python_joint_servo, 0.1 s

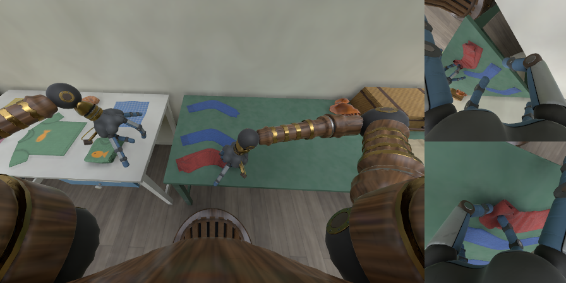R joints 47 81 -118 136 56 -69 38, 449 -88 822, 11 17 -98, 52 83 20, 22, tips 0 -20 178, 146 0 157, 0 21 179, -146 0 157. L joints 90 88 -96 125 106 -71 -54, 497 367 988, 4 -43 -90, -8 90 -43, 51, tips 0 35 179, 146 0 157, 0 -35 179, -146 0 158. Torso joints 316. Base. Head 0 56. Camera 106 2 1548, 56 0 -83, 1 -100 0
right.servo_j([0.829, 1.407, -2.055, 2.373, 0.971, -1.206, 0.658])
right.gripper.move(0.022)
right.move_thumb(0.000, -0.020, 0.178)
right.move_index(0.146, 0.000, 0.157)
right.move_middle(0.000, 0.021, 0.179)
right.move_ring(-0.146, 0.000, 0.157)
left.servo_j([1.574, 1.533, -1.667, 2.174, 1.844, -1.234, -0.949])
left.gripper.move(0.051)
left.move_thumb(0.000, 0.035, 0.179)
left.move_index(0.146, 0.000, 0.157)
left.move_middle(0.000, -0.035, 0.179)
left.move_ring(-0.146, 0.000, 0.158)
torso.move(0.316)
base.move(0.000, 0.000, 0.000)
head.move(0.005, 0.979)

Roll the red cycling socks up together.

right.servo_j([0.847, 1.396, -2.064, 2.381, 0.937, -1.189, 0.658])
right.gripper.move(0.015)
right.move_thumb(0.000, -0.016, 0.178)
right.move_index(0.146, 0.000, 0.158)
right.move_middle(0.000, 0.017, 0.179)
left.move_thumb(0.000, 0.036, 0.179)
left.move_index(0.146, 0.000, 0.158)
left.move_middle(0.000, -0.035, 0.178)
